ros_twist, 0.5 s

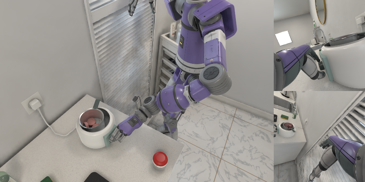R 294 10 1328, 0 0 -100, 100 0 0, 96, tips 15 -12 123, 21 106 124, 4 106 125, -13 107 122. L 524 464 956, 58 8 -81, -62 -61 -50, 24, tips 15 -20 124, 15 -74 125, 6 -43 74, -10 -40 66. Camera 522 907 1675, -15 -70 -70, -98 22 0

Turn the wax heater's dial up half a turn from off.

right_twist: {linear: {x: 0.000, y: 0.000, z: 0.000}, angular: {x: 0.00, y: 0.00, z: 0.00}}
right_gripper: {position: 0.096}
right_thumb: {thumb_x: 0.000, thumb_y: 0.000, thumb_z: 0.000}
right_index: {index_x: 0.000, index_y: 0.000, index_z: 0.000}
right_middle: {middle_x: 0.000, middle_y: 0.000, middle_z: 0.000}
right_ring: {ring_x: 0.000, ring_y: 0.000, ring_z: 0.000}
left_twist: {linear: {x: 0.003, y: 0.003, z: 0.000}, angular: {x: -0.66, y: 0.68, z: 0.00}}
left_gripper: {position: 0.025}
left_thumb: {thumb_x: 0.000, thumb_y: 0.000, thumb_z: 0.000}
left_index: {index_x: 0.000, index_y: 0.000, index_z: 0.000}
left_middle: {middle_x: 0.000, middle_y: 0.000, middle_z: 0.000}
left_ring: {ring_x: 0.000, ring_y: 0.000, ring_z: 0.000}
